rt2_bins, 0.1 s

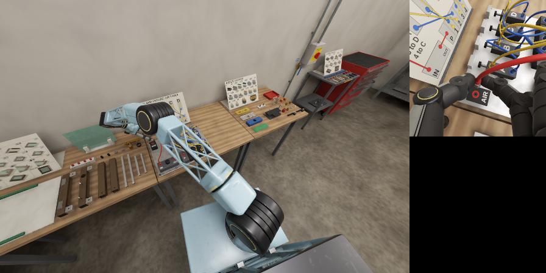R 850 375 1073, 28 -61 -74, -91 -42 0, 6, tips 0 -15 175, 30 103 173, 0 13 177, -30 95 176. Base. Head -17 49. Camera 15 181 1835, 63 -20 -75, -30 -96 0

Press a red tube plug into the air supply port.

0 128 129 115 127 127 132 255 128 128 128 128 128 128 128 128 128 128 128 128 128 128 128 128 128
